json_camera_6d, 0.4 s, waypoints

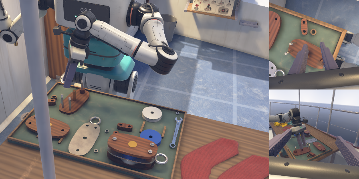R -493 -358 1198, 61 55 -57, -79 36 -49, 128. L -262 -31 1180, -36 79 49, -22 -58 78, 34. Base. Camera 770, 8 -81 -58
{"right": {"position": [-0.493, -0.358, 1.198], "rotation": [0.067, -0.753, -0.655, -0.793, 0.359, -0.493], "gripper": 0.128}, "left": {"position": [-0.262, -0.031, 1.180], "rotation": [-0.907, -0.174, -0.383, -0.218, -0.583, 0.782], "gripper": 0.034}, "base": [0.000, 0.000, 0.000]}

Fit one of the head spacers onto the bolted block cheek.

{"right": {"position": [-0.493, -0.358, 1.197], "rotation": [0.067, -0.753, -0.655, -0.792, 0.359, -0.494], "gripper": 0.128}, "left": {"position": [-0.330, 0.000, 1.148], "rotation": [-0.922, -0.237, -0.306, -0.118, -0.581, 0.805], "gripper": 0.034}, "base": [0.000, 0.000, 0.000]}
